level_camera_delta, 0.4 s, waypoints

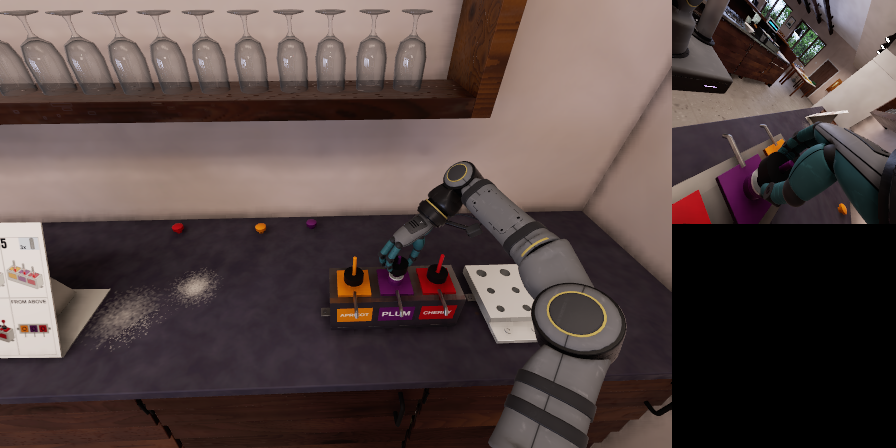R 137 489 469, -13 99 -6, -92 -15 -36, 38, tips 13 13 104, 17 63 105, 4 64 105. Base. Camera 661, 0 63 78, 100 0 0

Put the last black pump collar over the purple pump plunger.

R500520501500484500485t500514498i499492499m500495499 B500500500
